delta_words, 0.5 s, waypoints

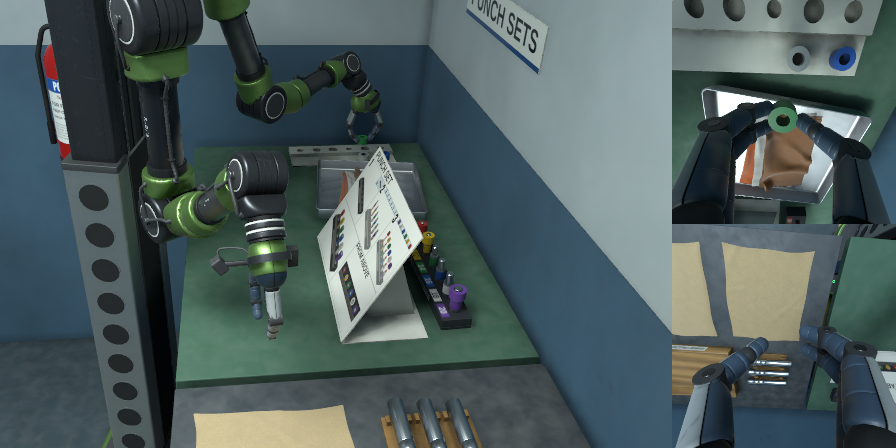R -78 699 842, 0 100 0, -29 0 96, 34, tips 0 -26 146, 12 25 147, -12 25 147. L 121 863 1933, -1 100 0, 99 1 10, 23, tips 0 21 145, 12 -20 147, -12 -19 146. Base. Camera 1798, 2 52 85, 100 -4 0

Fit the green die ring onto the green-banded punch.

R right 0 open 1t500500500i500500500m500500500 L right 72 up 25 near 126 cw 36 close 14t500490497i500509497m500508498 B500500500
